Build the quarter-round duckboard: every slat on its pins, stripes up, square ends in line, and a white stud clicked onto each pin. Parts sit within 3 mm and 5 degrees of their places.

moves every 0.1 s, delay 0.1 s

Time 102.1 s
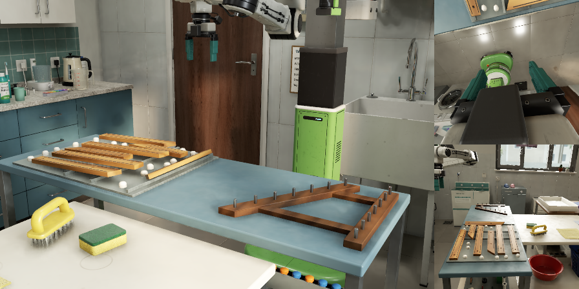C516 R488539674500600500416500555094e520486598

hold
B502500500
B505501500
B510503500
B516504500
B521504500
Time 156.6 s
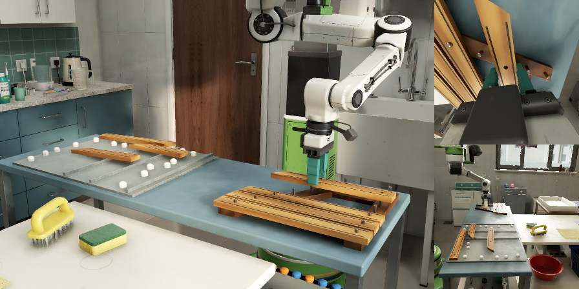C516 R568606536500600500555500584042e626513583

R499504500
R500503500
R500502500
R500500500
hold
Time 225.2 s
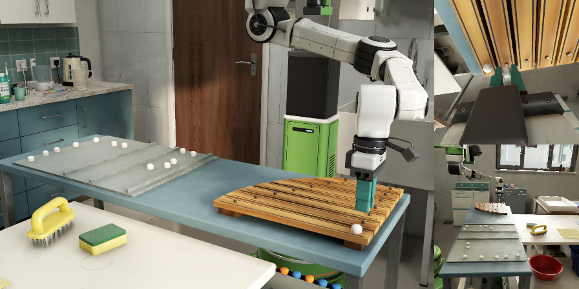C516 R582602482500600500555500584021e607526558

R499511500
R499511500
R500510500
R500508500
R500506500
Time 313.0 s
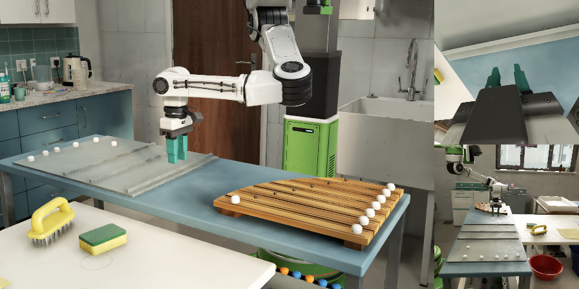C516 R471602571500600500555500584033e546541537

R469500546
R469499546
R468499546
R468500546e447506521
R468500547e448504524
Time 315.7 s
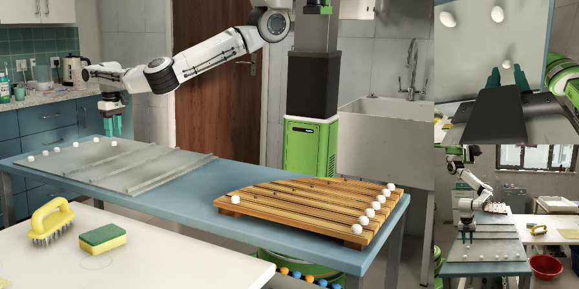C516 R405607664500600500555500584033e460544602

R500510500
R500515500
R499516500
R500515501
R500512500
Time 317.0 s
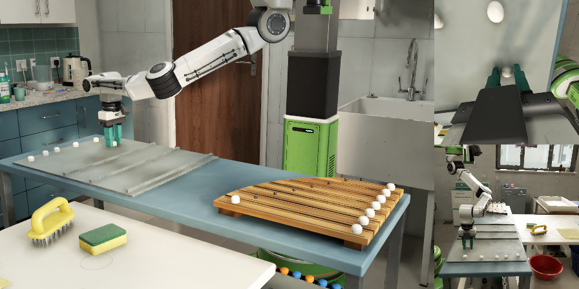C516 R405616664500600500555500584033e461548604

hold
hold
hold
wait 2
R500492500
R501483500
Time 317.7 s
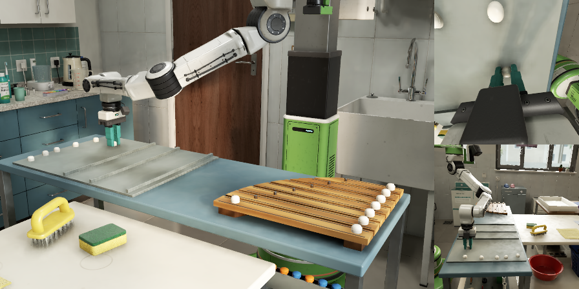C516 R405616664500600500555500584021e461548604

R502469498e495485490
R506461493
R515465480
R526477468
R533489460
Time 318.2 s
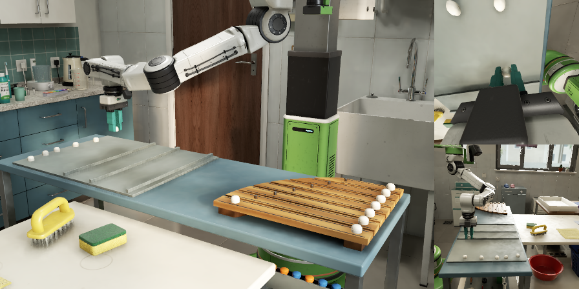C516 R410600658499600500555500584021e461542596

R535497458e526508454
R536501457e529507455
R536500456
R536500456
R536501457
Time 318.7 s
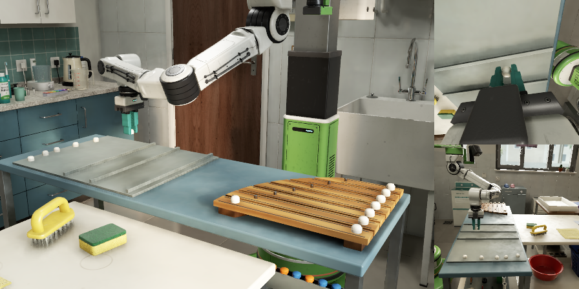C516 R428598636499600500555500584021e476546572

R536501457e541503463
R535500456e543500464
R535500456e546500466
R536501457e549500469
R536500457e551497472
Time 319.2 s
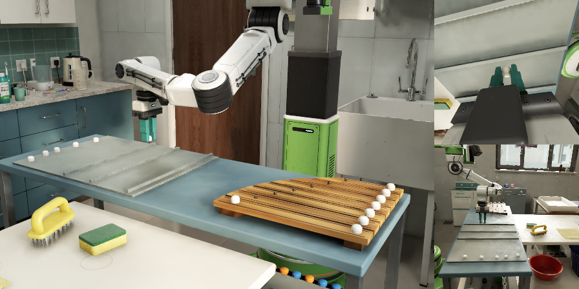C516 R447598613499600500555500584021e499548552

R536500456e554495475
R535500456e556494478
R535500457e557492482
R535500457e558489485
R535500457
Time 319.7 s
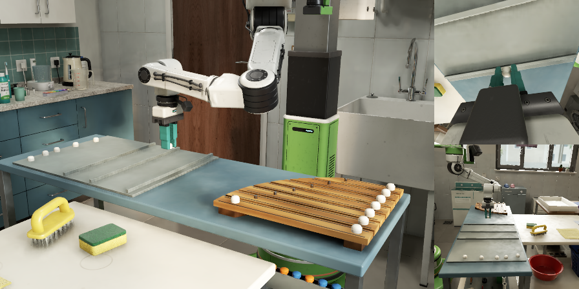C516 R466599590500600500555500584021e528546540

R535500457
R535499457
R535499457
R535500457
R535500457
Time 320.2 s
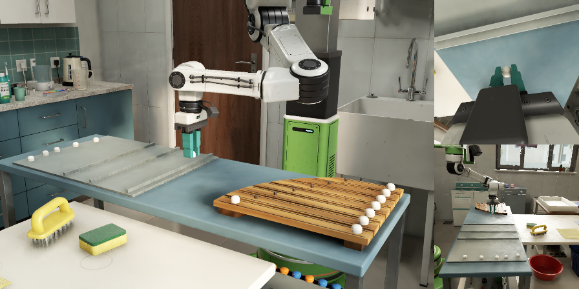C516 R485598567500600500555500584021e560539538

R535500457e548481509
R535499457
R535499457
R535500457
R535500457
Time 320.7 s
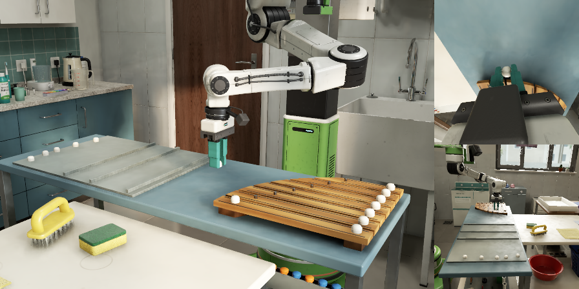C516 R504598545500600500555500584021e584531543

R535500457
R534500458
R531502461e518492510
R527504467e513495508
R519507478e507499505
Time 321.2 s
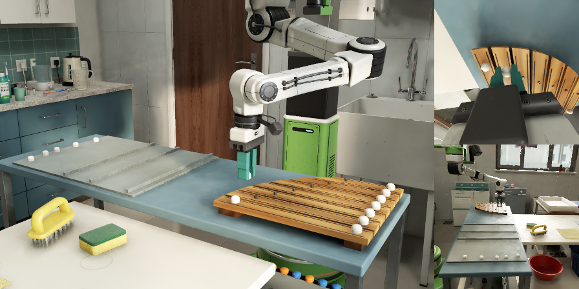C516 R522599523500600501555499584021e598526551

R510508488
hold
R501501499
R500500500
hold
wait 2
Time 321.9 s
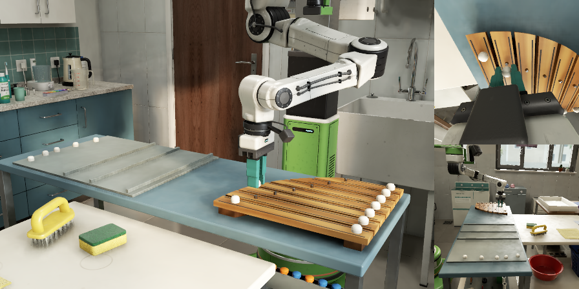C516 R526602518500600500555500584021e600526552

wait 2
R500504500
R499509500
R499512501
R500512501
R500510500
R500507500
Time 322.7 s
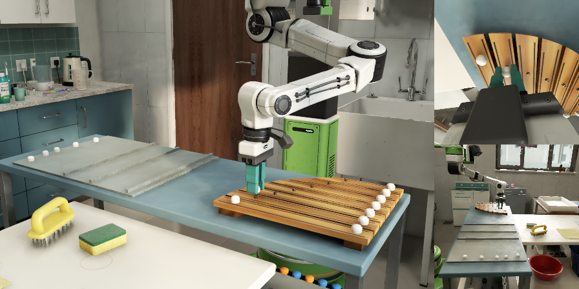C516 R526606519500600500555500584021e599529552

R500505500
R500505500
hold
hold
hold
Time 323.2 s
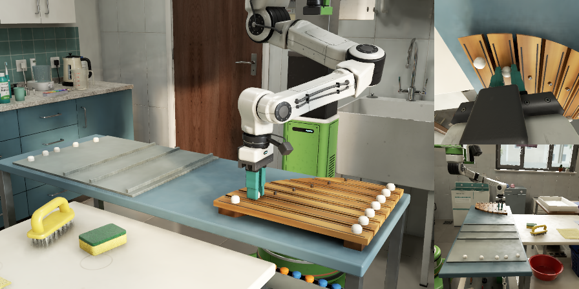C516 R526609518500600500555500584021e598531553

R500503500
R500507500
R500508500
R500508500
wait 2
R500505500
R500502500
R500500500
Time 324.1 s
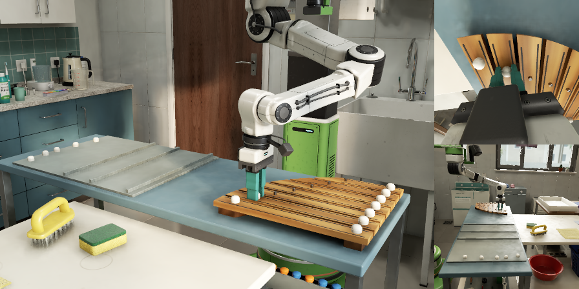C516 R526610518500600500555500584021e598531553

R500498500
hold
R500497500
hold
hold
R499497500500500500512
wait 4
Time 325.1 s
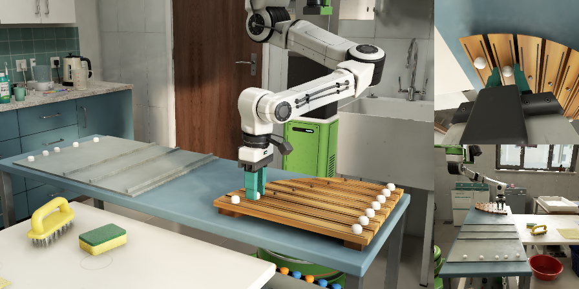C516 R526609518500600500555500584033e598531553

R501501501
hold
hold
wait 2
R500492500
R500482500
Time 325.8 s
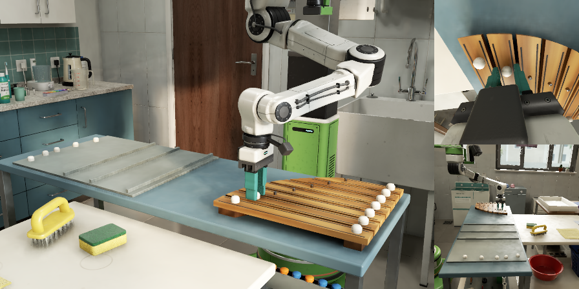C516 R526609518500600500555500584033e598531553

R500471500e504481497
R500464500
R500469500
R500481501
R500491500
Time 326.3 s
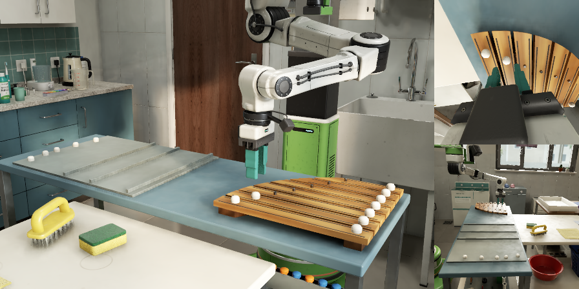C516 R526595518500600500555500584033e600523552

hold
hold
hold
B501497500
B501487500
B501473500
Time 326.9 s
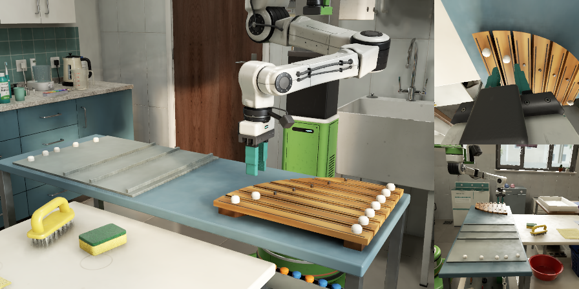C516 R526593518500600500555500584033e600522552

B501461500
B502453501
B503447501
B502443500
B502443500
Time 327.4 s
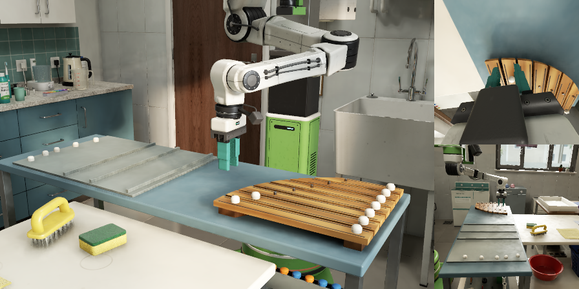C516 R506594530500600500555500584033e581522563

B502448501
B502456500
B501467500
B501480500
hold
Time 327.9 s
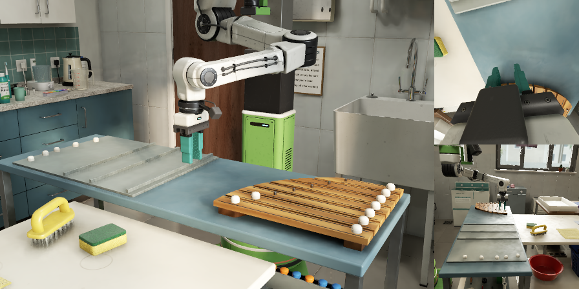C516 R484593543500600500555500584033e559522576

hold
hold
hold
hold
hold
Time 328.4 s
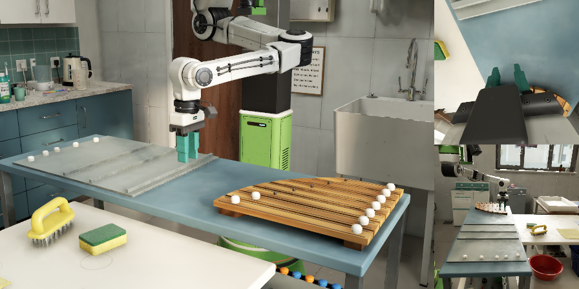C516 R482593544500600500555500584033e557522577

R494500504 B500500500
R485500508
R472500515
R462501521
R454501525e467505480
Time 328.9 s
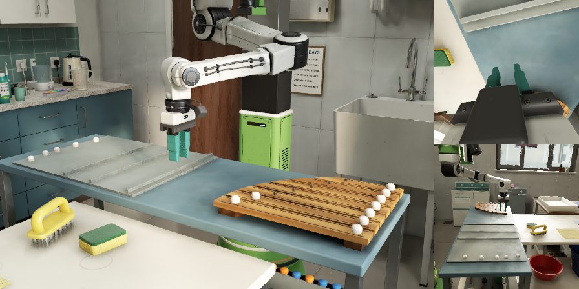C516 R474594549500600500555500584033e553523575

R451501526e462506479
R451501527e458507480
R450501528e455508482
R450501527e452508484
R451502527e450509487
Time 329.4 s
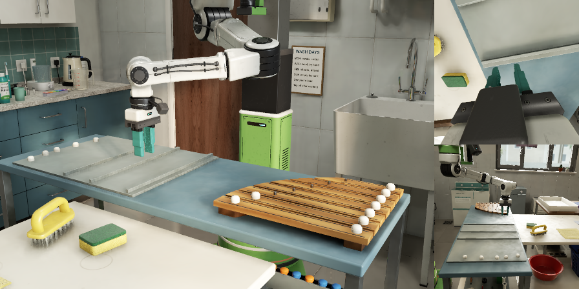C516 R448594562500600500555500584033e532527564

R451501527e449507489
R450500527e447505492
R450501527e446507496
R451501527e446505499
R451501527e446504502
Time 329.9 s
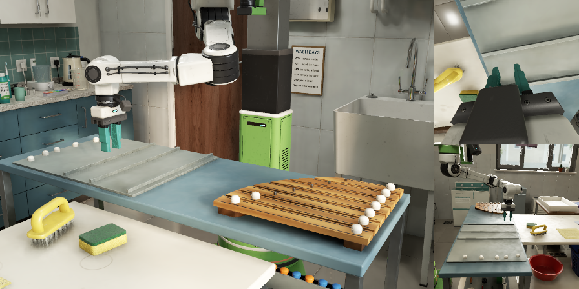C516 R421595576501600500555499584033e504530559

R450501526e445503506
R450501527e446503509
R451501527e448502512
R451502527e448502516
R450501527e449500519
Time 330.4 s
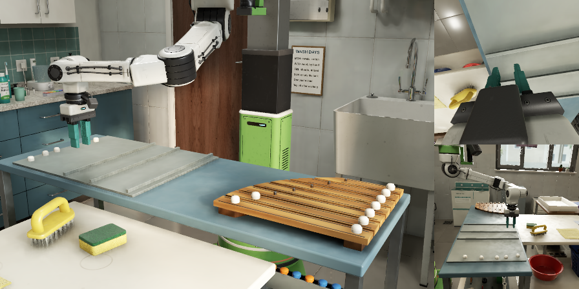C516 R395596590501600500555499584033e475532562

R451501527e450499522
R451501527e451498525
R450501526e452497529
R450501527e453497533
R451502527e455496536
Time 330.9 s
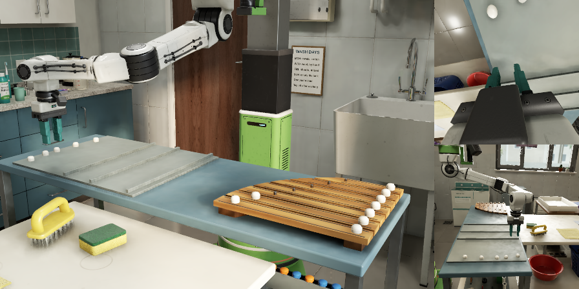C516 R368597604501600500555499584033e447531575

R453505526
R460514521
R470524515
R483524508
R492516503499500501500
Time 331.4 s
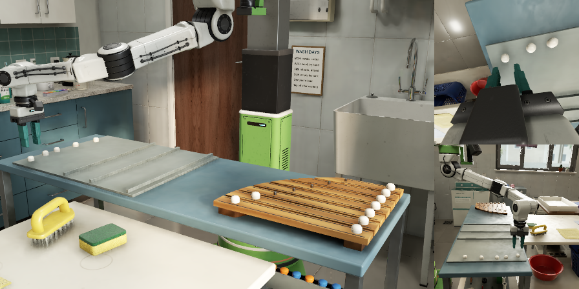C516 R347604616501600501555499584033e427532595

R497507499
R500503499
hold
hold
hold
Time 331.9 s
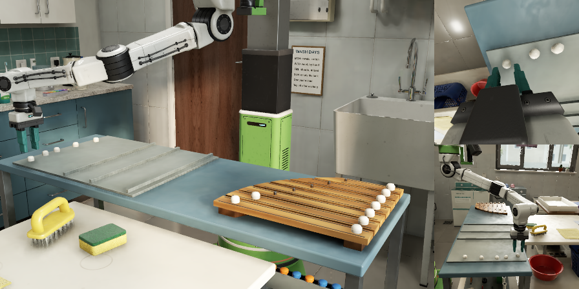C516 R346607616500600500555500584033e425534598

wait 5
R500499501
hold
hold
hold
R500505501
R500510501
R500515501
R500516500
R500515500
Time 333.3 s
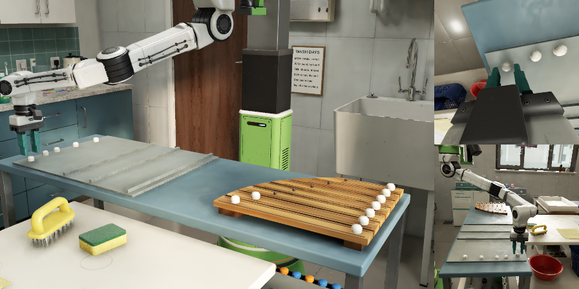C516 R346611616500600500555500584033e425536599

R500511500
R500506501
hold
hold
R500499500500500500467
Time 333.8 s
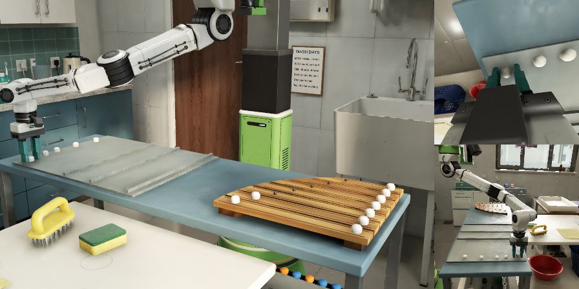C516 R346616616500600500555500584033e425538601

hold
hold
hold
hold
hold
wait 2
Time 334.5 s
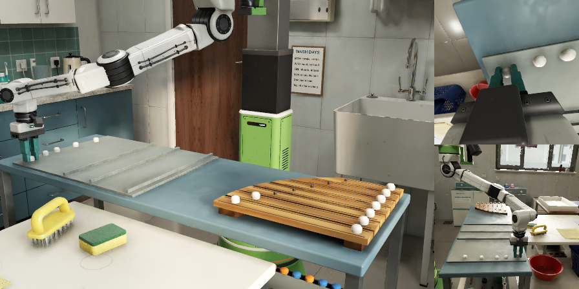C516 R346616616500600500555500584021e425538601

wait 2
R500493500
R501483499
R503469498e503484486
R508460497e507480479
R522465489e519486468
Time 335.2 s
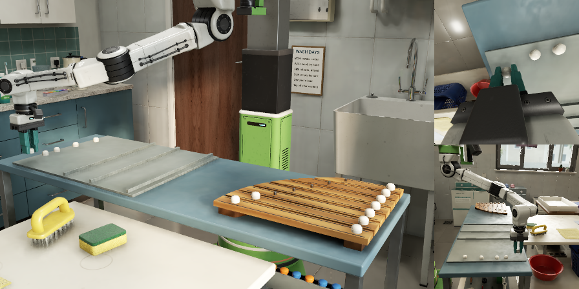C516 R347607616500600499555501584021e426535598

R538478482e533495459
R547489477e541501458
R550497477e544504462
R551501476e546506466
R551501476e548505469
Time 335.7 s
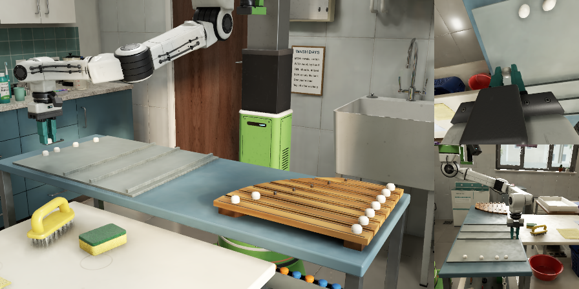C516 R368598606499600499555501584021e443532578

R551500476e549504472
R551500476e550504476
R551500475e551502479
R551500475e552500482
R551501475e554499485
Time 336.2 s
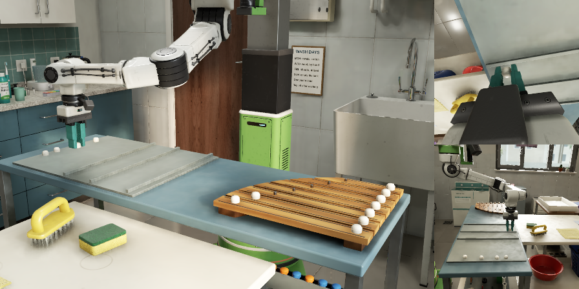C516 R395598593500600500555501584021e469534564

R551500476e554499489
R550500476e555498492
R550500476e555498496
R550500475e556496499
R550500476e556494502
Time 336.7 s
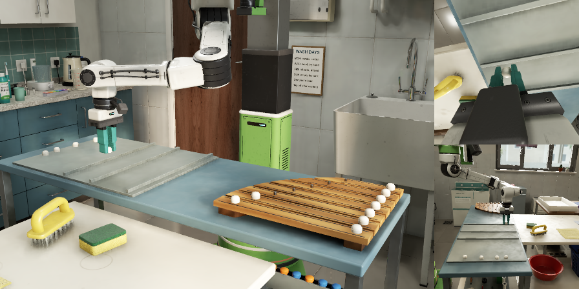C516 R422598580500600500555501584021e499533559

R550500476e555494506
R550500476e554492509
R550500476e553491512
R550500476e551491515
R550499476e549491518
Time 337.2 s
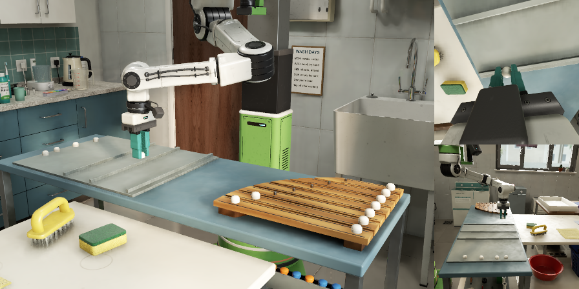C516 R449599568500600500555500584021e528529563

R550499476e546490520
R550500476e543490522
R551500475e539490523
R550499476e537490524
R550499476e532492524
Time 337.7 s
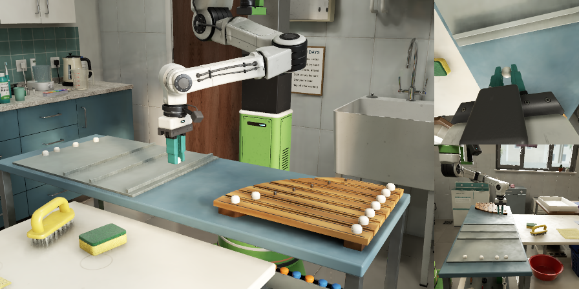C516 R476599555500600500555500584021e552524575

R550500476e529493524
R550500476e526492523
R550500476
R550500476
R550500476
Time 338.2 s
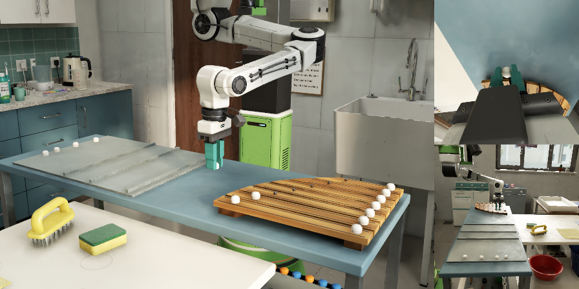C516 R503599542500600500555500584021e567520587

R550499475
R550499475e510495512
R549500476e508496510
R545502479e505500507
R539505482e503503505
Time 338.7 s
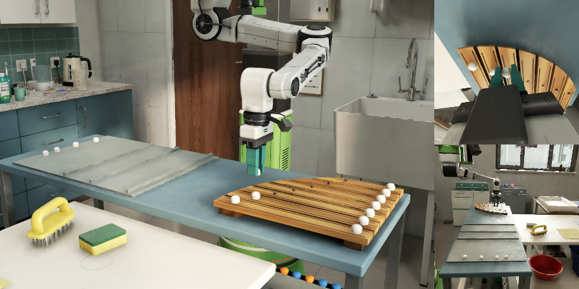C516 R529599530500600500555500584021e574519595

R526507487e500504501
R513508493
R505505498
hold
hold
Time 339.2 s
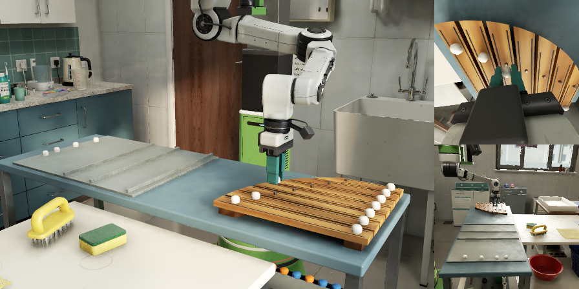C516 R539602525500600500555500584021e574521597

hold
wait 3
R499504499
R499509499
R499512499
R500512500
